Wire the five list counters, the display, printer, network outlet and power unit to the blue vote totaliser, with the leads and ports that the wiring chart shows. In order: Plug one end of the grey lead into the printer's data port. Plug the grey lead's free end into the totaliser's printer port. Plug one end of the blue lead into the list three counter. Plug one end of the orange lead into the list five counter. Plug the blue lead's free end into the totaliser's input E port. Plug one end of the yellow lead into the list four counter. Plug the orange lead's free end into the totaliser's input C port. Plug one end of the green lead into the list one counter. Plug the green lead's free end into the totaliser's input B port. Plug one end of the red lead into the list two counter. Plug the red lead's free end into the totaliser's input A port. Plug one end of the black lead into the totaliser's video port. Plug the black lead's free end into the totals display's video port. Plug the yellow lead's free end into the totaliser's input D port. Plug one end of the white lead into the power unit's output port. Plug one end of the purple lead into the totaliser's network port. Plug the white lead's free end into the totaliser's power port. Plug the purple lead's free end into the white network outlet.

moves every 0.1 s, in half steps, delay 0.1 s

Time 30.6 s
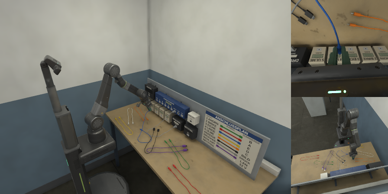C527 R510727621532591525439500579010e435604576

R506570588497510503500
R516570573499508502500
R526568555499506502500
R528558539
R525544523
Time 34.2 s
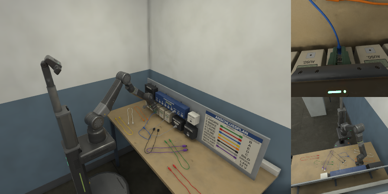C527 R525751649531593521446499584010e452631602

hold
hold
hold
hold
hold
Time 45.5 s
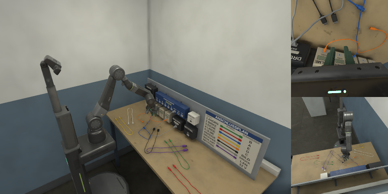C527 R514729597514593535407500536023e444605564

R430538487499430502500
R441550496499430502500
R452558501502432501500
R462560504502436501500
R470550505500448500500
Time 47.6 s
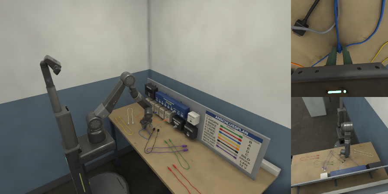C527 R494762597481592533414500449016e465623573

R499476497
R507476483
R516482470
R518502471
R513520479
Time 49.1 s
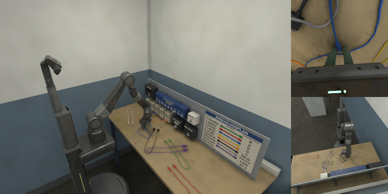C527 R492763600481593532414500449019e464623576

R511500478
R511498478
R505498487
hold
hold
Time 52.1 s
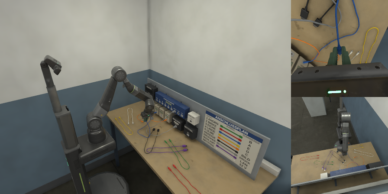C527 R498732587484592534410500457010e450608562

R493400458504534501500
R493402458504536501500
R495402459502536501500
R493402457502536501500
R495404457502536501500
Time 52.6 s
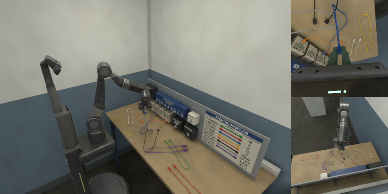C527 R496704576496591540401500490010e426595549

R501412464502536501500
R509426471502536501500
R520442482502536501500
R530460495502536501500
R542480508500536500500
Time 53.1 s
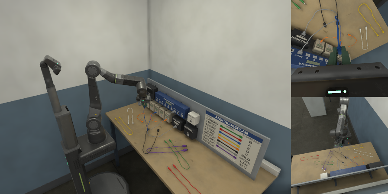C527 R499683568510591541403499525010e409591543

R553498519501536498500
R566516530501536498500
R575532538498536499500
R579542544498536499500
R582546548500536500500
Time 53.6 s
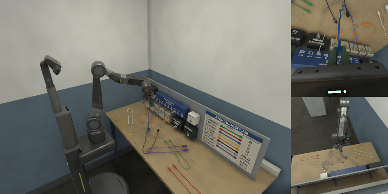C527 R517687575523591535418500557010e417592546

R582546548500536500500
R580548547498536499500
R579550546499534497500
R573554544501528498500
R561556537501518498500
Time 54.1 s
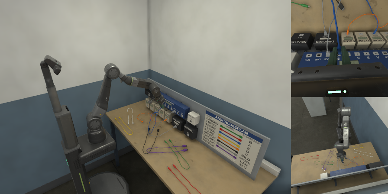C527 R542702588534591524443499582010e442603560

R547554529500508500500
R531544521
R520532514
R509514506499500497500
R500504500
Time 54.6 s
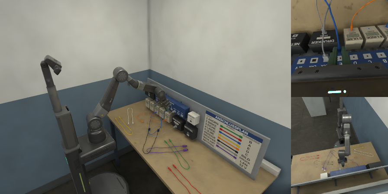C527 R551713594534591523446500584010e452610565

hold
hold
R506498507
R515496512502500501500
R518496514
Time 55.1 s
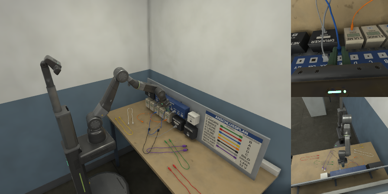C527 R552713594535591522446500584010e453611566

R519496512
R516498513
R515498512
R516498513500500500500
R518498514
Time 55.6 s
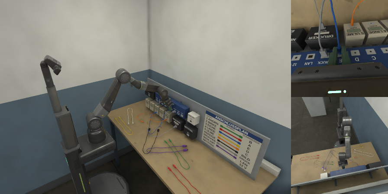C527 R557713597534591522446499584010e457614567

hold
R510498508
hold
hold
R501498503
R494498498
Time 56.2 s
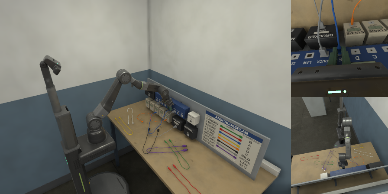C527 R558713598533592522446499584010e458615568

hold
hold
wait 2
R494498500500500500513
hold
hold
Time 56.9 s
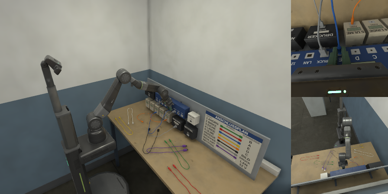C527 R558713598535591522446500584010e457614568

hold
R496494499
R493482495
R484468492
R458458488500496500500
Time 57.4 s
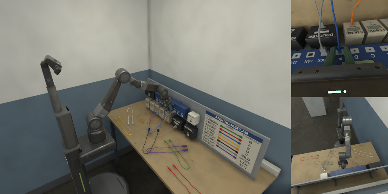C527 R556710597534591523446499584023e456613567

R433458491500488500500
R413484509500478500500
R403518528500470500500
R401534538499466502500
R400534540499466502500
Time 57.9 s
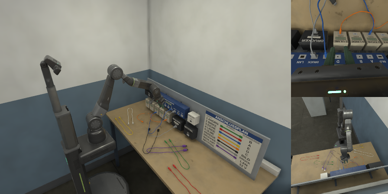C527 R535707600530591529431500573023e443604564

R401534538500466500500
R401534538500464500500
R401534538499464502500
R401536538499466502500
R401536538499466502500
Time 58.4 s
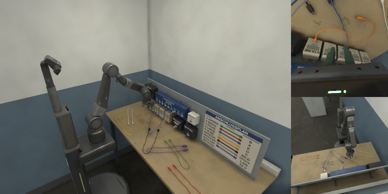C527 R508717612518592536411500546023e434601566

R401534538500466500500
R402534536500466500500
R402534536499464502500
R401536538499464502500
R401536538500466500500
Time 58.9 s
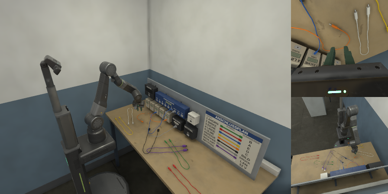C527 R482728624505592539401500514023e428600572

R402534536500466500500
R402534536499466502500
R402536536500466500500
R404536537500466500500
R402534536500466500500
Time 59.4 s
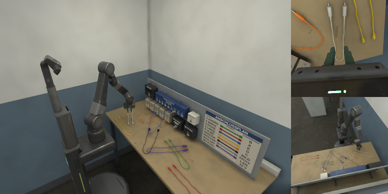C527 R454738635493592538402500481023e423602582

R404534537500466500500
R409532535499466502500
R419528530499470502500
R440520521500480500500
R463512513502488501500
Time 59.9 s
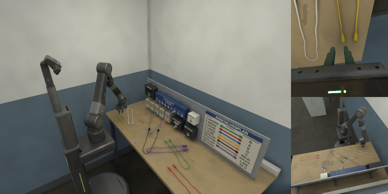C527 R430747645482593533412500453023e416607595

R483504506502492501500
R496500500
hold
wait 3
R501498496
hold
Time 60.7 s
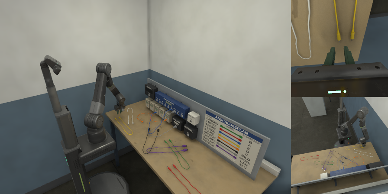C527 R427748647481592533414500449023e414608598

hold
hold
R500516496
R500536496
R501548496498500499500
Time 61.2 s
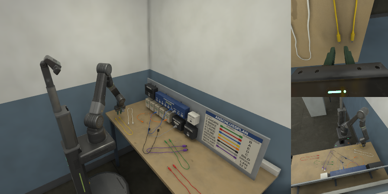C527 R427751646481592533414500449023e415609599

R501550496
R501542496
R501530496
R499516497
R499504497
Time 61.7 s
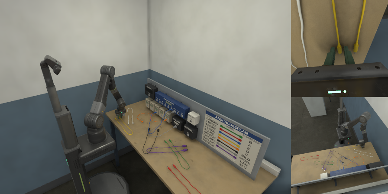C527 R427762646481593532414500449023e420617608

hold
hold
R499498497500502500477
hold
hold
hold
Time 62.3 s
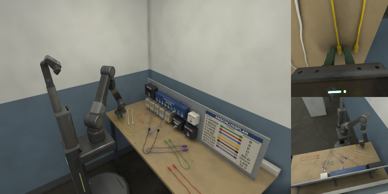C527 R427763646481593532414500449023e420618608

hold
hold
R499488497
R501470498
R501442496
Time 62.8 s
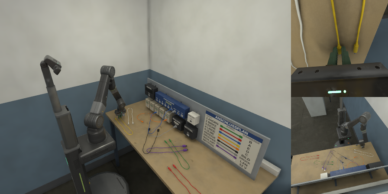C527 R427762646481593532414500449010e419617608

R502414494500502500500
R504394489500508500500
R510388480500514500500
R515388472500522500500
R523392464500530500500
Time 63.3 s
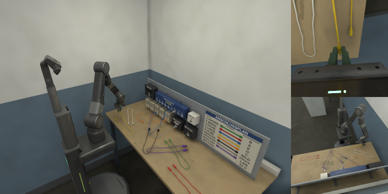C527 R429738644483593533411500455010e411602588

R531402460500536500500
R536416463500538500500
R546434464500538500500
R557452471500538500500
R568472475500536500500
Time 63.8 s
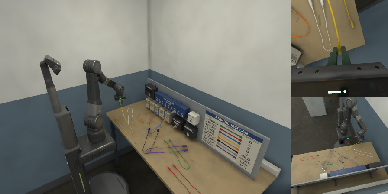C527 R438713634495593537401500486010e402592560

R577492479500536500500
R586512483498538499500
R596530486498538499500
R601540488501538498500
R606544488501538498500
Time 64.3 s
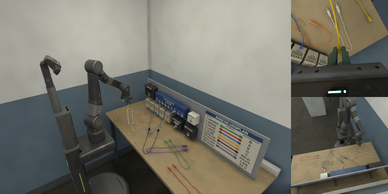C527 R460712628507593536402499522010e407592561

R606548488501538498500
R605548490501538498500
R605548490498536499500
R606548488498538499500
R606548488501538498500
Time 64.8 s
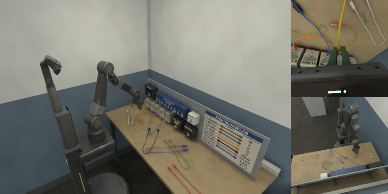C527 R489725624520593531416499555010e426600574

R603546489501538498500
R601548490501536498500
R597552495499532497500
R585556503499524497500
R566558513501516498500
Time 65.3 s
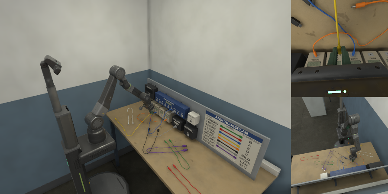C527 R518738621530593522440500580010e446613584

R547554516
R530542516
R517526511
R505510504
hold
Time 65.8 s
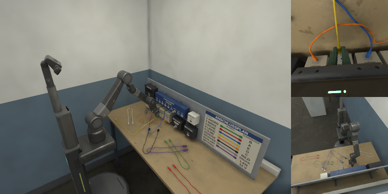C527 R530751625532593520446500584010e457625590

hold
R498500499
hold
R498500499
R496500500500502500500
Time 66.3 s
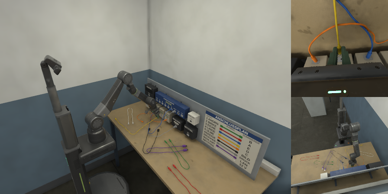C527 R530752625532593520446500584010e457626590

hold
R498498499
hold
R501498498
R509498506
R516496513500498500500
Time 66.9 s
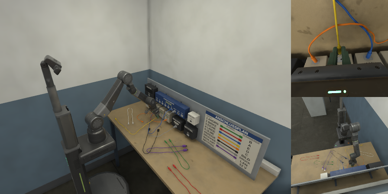C527 R531752626532593520447500585010e457626591

R520496514
R521496513
R519496512
R516498513
R521498513
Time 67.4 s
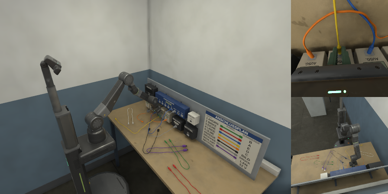C527 R536751629531593520446500584010e459629592

R521498513
R519498512
hold
hold
R504498501
R499498497
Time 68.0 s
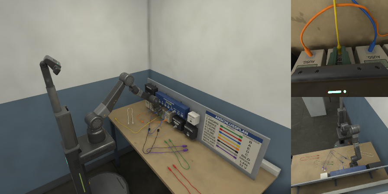C527 R537751630530593519446500584010e461631593

R497498497
R497498497
hold
hold
R497498497500500500513
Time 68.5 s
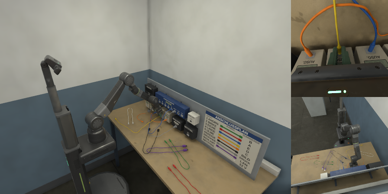C527 R537751630532593520446500584010e460630592

hold
hold
hold
hold
hold
R496490499
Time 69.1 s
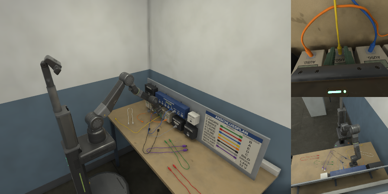C527 R537751630531593520446500584023e460630592

R490476494
R475456486501504498500
R459438478500510500500
R444430478500526500500
R433432484500548500500
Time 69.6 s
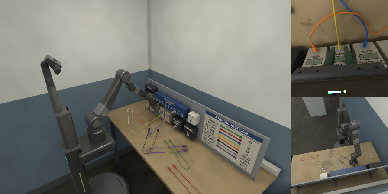C527 R529738626534592517455500589023e450618588

R428442493500562500500
R429458494499566502500
R431480494499568502500
R431500494500568500500
R429524494500568500500
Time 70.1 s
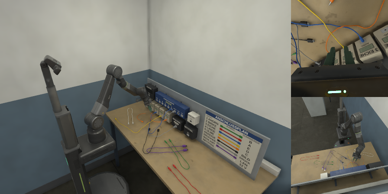C527 R511729625537593497509500600023e437611588

R428546493500568500500
R431562494500564500500
R439570495500558500500
R450560495502548501500
R465542495502534501500
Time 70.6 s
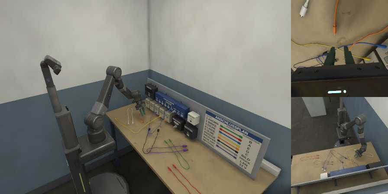C527 R493744624529593476563500577023e434617600

R479522494499518502500
R491508496499506502500
R498500499
hold
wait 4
R500498496
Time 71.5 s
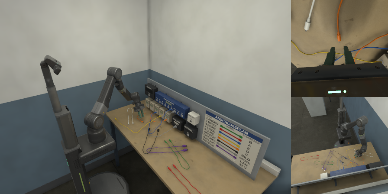C527 R489749624526593473572500569023e435620604

hold
hold
hold
R500516500
R500534500
R500546500
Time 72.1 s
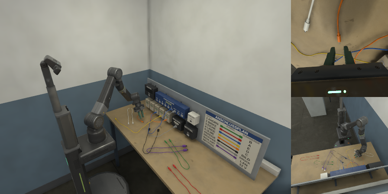C527 R490751624526593473572500569023e435621605

R498548499503500499500
R498542499
R499530497
R499516497
R499504497
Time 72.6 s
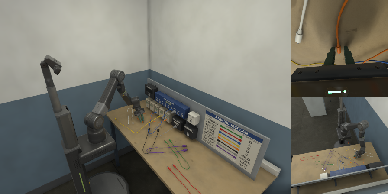C527 R490763624526593473572500569023e439629610

hold
hold
R499498497500500500477
hold
hold
hold
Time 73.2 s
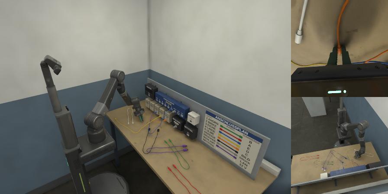C527 R489763624526593473572500569010e439629610

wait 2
R499488497
R499470497
R500442500
R500414504500498500500
R500398511498494499500
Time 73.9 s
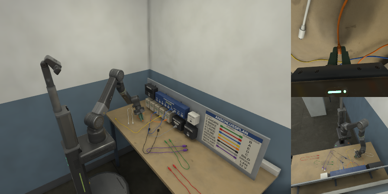C527 R490756624526593474572499569010e437624607

R500390522498488499500
R504390534498482499500
R506394545499476497500
R507396554499470497500
R506398556499468497500
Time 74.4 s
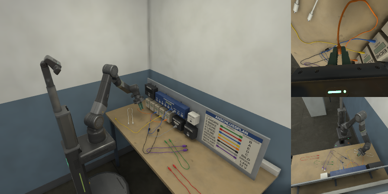C527 R491727632531592477561499579010e426611596

R506398556499470497500
R506398556499470497500
R507400554499468497500
R509400553499466497500
R514410540499464497500
